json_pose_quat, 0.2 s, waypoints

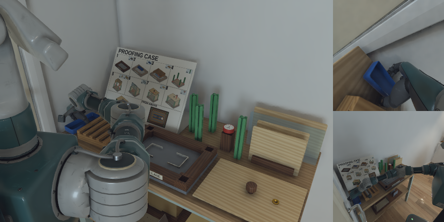R 698 241 20, 38 -14 -91, 44 89 5, 65, tips 15 7 124, 24 87 126, 6 87 125, -10 40 67, -21 39 60. Base. Camera -279 -318 662, 86 17 -49, 19 -98 -1
{"arm": {"position": [0.698, 0.241, 0.020], "rotation": [0.208, 0.229, 0.951, -0.022], "gripper": 0.065, "thumb": [0.015, 0.007, 0.124], "index": [0.024, 0.087, 0.126], "middle": [0.006, 0.087, 0.125], "ring": [-0.010, 0.040, 0.067], "little": [-0.021, 0.039, 0.060]}, "base": [0.000, 0.000, 0.000]}

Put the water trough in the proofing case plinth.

{"arm": {"gripper": 0.057, "thumb": [0.015, 0.012, 0.124], "index": [0.024, 0.083, 0.126], "middle": [0.006, 0.082, 0.125], "ring": [-0.010, 0.040, 0.066], "little": [-0.021, 0.039, 0.059]}}
